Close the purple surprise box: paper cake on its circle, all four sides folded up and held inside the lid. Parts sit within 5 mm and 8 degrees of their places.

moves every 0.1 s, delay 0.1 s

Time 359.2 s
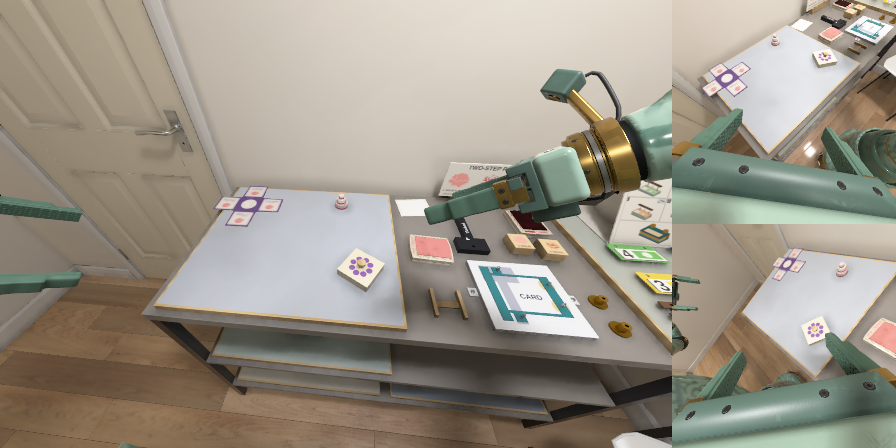C543 R538548312432565535564530571110e614566263 L407561304555566551552521417110e375581230

hold
B501503501
B503511502
L499500500 B506521504
R497500501 B509532507
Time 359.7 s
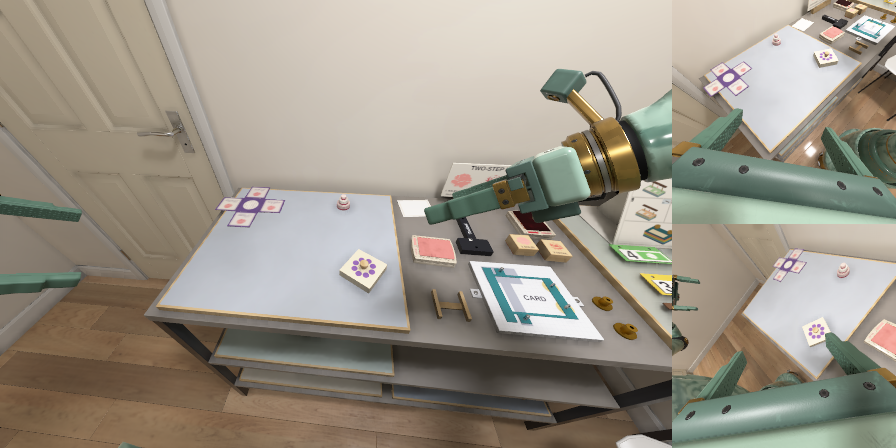C543 R537548312432564535564530571110e613566264 L407561304555566551552521417110e374581231

B512541509
B514549511
B515555512
B516561513
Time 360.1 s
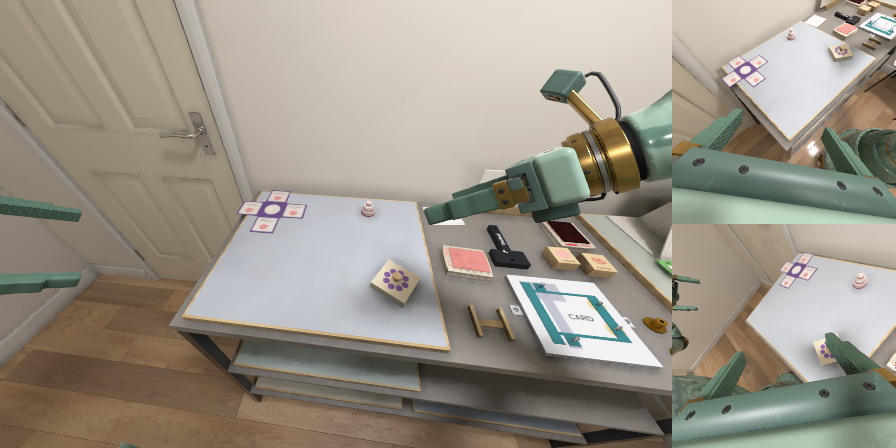C543 R538548312432565535564530571110e616566261 L407561304555566551552521417110e377581230

B517564513
B518564514
B518563514
B517561513
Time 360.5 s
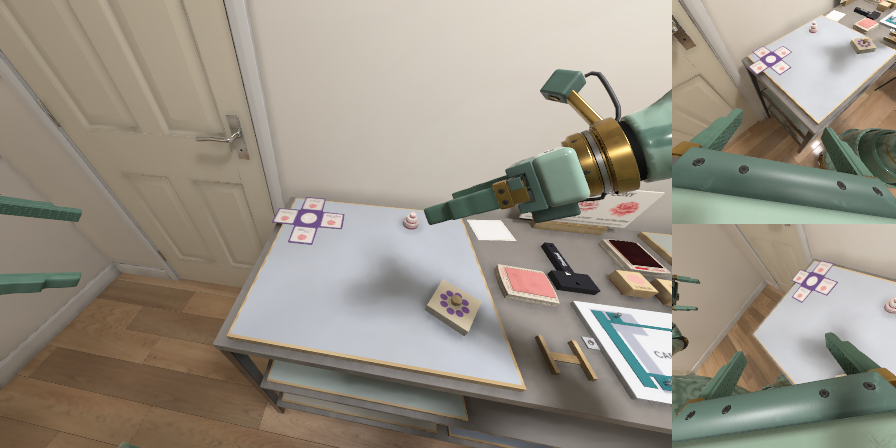C543 R538548312432565535564530571110e614566263 L407561304555566551552521417110e375581230

B515556512
B513549511
B511541509
B509532507
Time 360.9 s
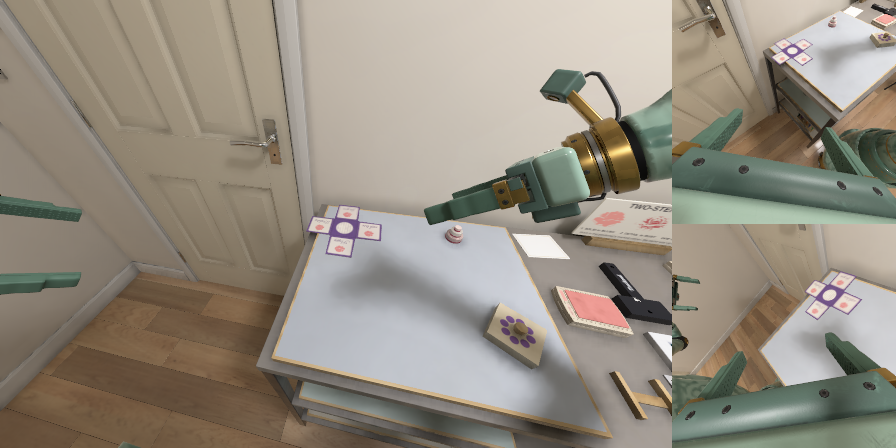C543 R538548312432565535564529571110e614566263 L408562304555566551552520417110e375581230

B507522505
B504512502
hold
hold
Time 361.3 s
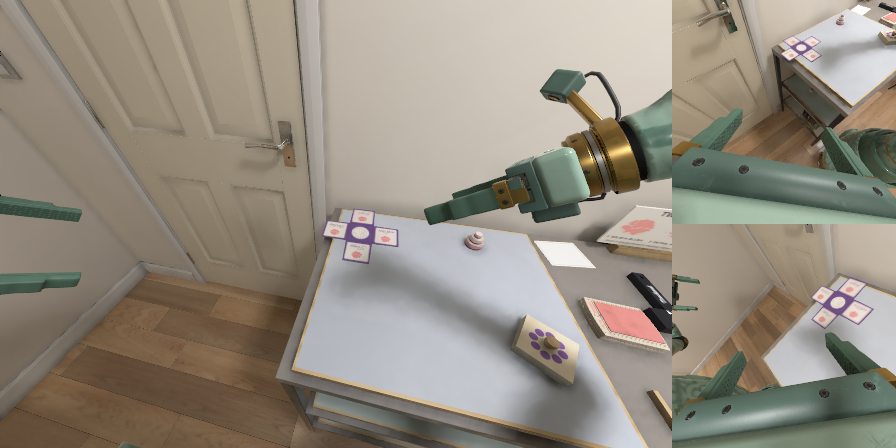C543 R538548312432565535564529571110e614566263 L408562304555566551552520417110e375581230

hold
hold
hold
R500503500e505498498 L500503500e498499496
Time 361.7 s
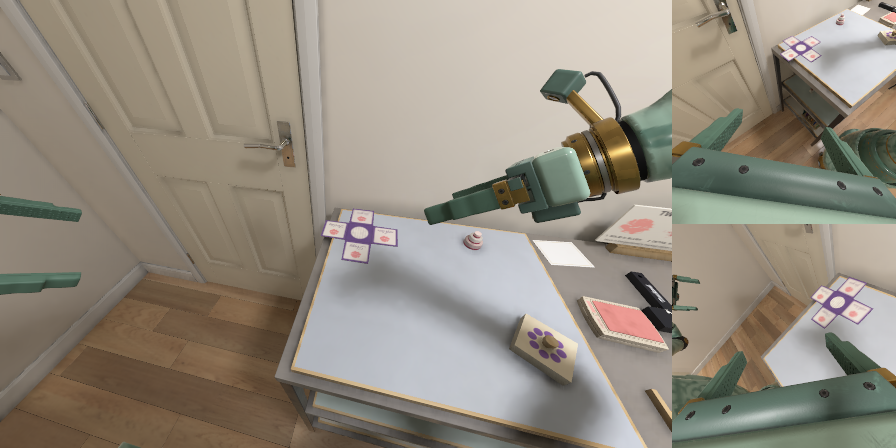C543 R538548312432565535564530571110e614566263 L408561304555566551552521417110e375581230

R501511500e513498496 L501510500e497500490
R501519501499500500500e516503496 L501519501499500500500e497506489
R500525501e515508496 L500524501e499511489
R500526500e514511496 L500526501e502514488
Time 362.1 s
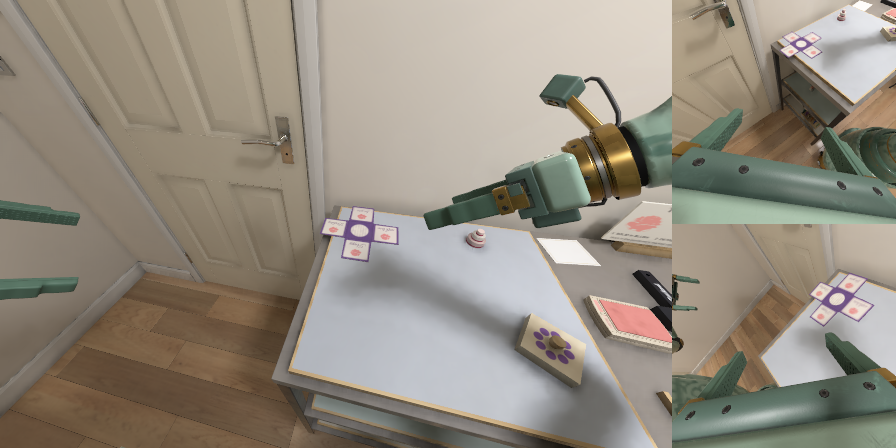C543 R537549310432565534564530570110e619561259 L407563301555567550552520417110e373577223

R500522499e512511498 L500522499e502514490
R500517498e510510501 L500518498e502513493
R500511498e508508504 L500512498e500511496
R500503498501500500500e506502502 L500504498501500500500e499504497
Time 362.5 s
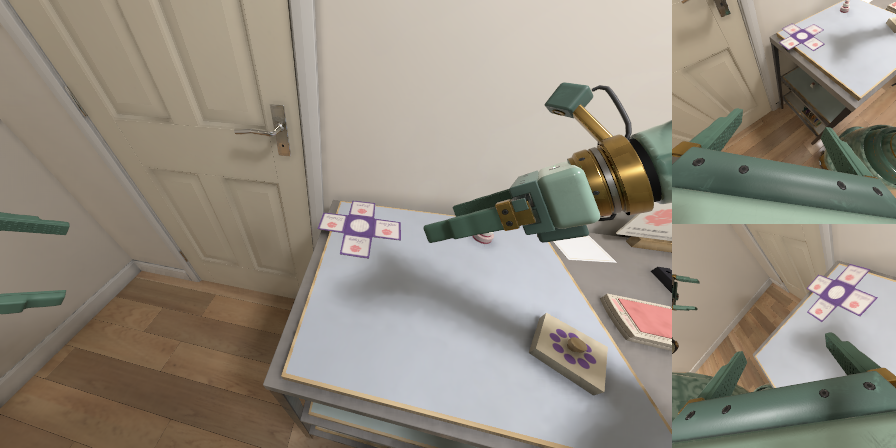C543 R536548305432565534564530570110e622557255 L406562297555567550552520417110e373574215

Re503498500
hold
hold
hold
